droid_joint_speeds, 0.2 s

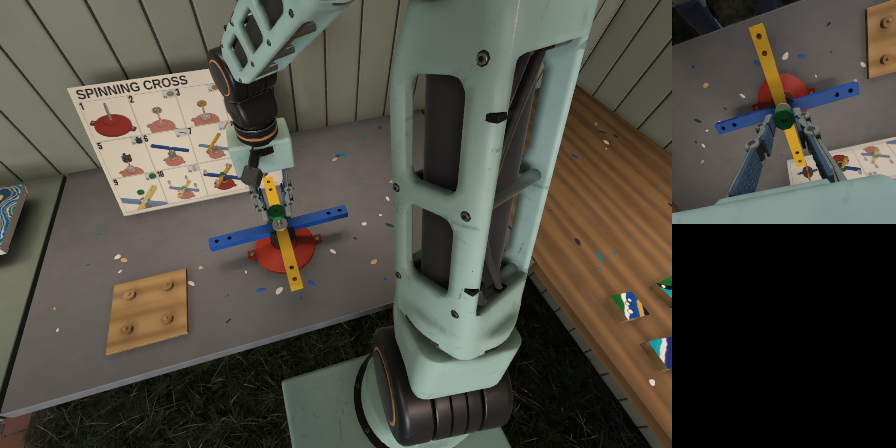R joints 7 15 27 118 -8 49 -155, 414 118 150, -1 0 -100, 1 100 0, 32. Torso joints 370. Base. Camera -9 115 647, 57 -16 -81, -28 -96 0

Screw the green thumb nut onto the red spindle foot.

[-0.01, 0.07, -0.02, 0.05, -0.05, -0.11, 0.03, 0.84, 0.000, 0.000, 0.000, 0.00]
